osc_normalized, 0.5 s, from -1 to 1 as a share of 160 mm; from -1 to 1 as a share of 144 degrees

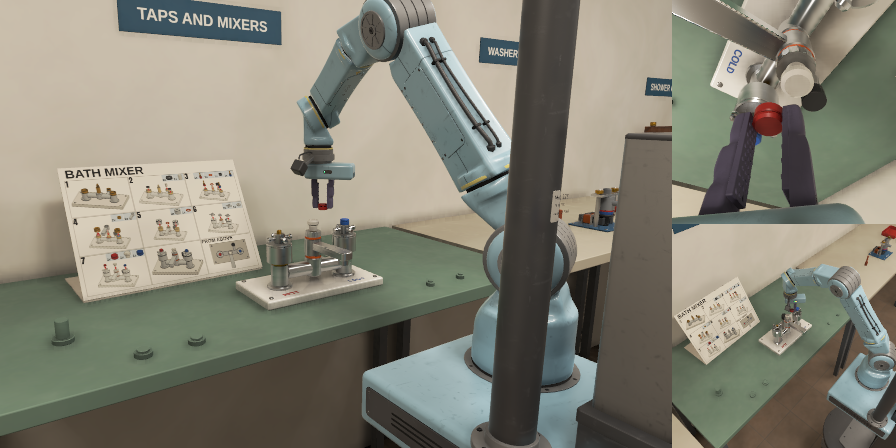R 570 33 199, 0 0 -100, 72 69 0, 20. Base. Camera -381 664 397, 80 -57 -21, -58 -82 1

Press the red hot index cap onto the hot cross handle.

[0.088, 0.557, -0.122, 0.000, 0.000, 0.000, 1.00, 0.000, 0.000, 0.000]
